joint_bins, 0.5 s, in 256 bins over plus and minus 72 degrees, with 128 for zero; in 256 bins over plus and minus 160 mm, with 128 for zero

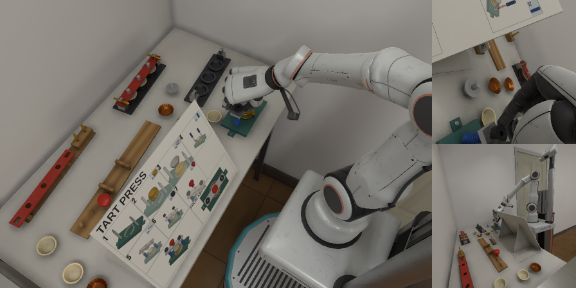R joints 34 -12 143 53 38 -136, 463 -146 117, 22 -26 -94, 82 57 3, 11, tips 22 43 176, 22 86 178, 9 64 89, -15 61 79, -31 60 72. Torso joints 510. Base. Camera 152 467 973, 29 -45 -84, -83 -56 2

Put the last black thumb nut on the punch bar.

128 131 124 121 130 135 19 127 115 131 126 142 132 128 128 128 128 128 128 128 128 128 128 128 128 128
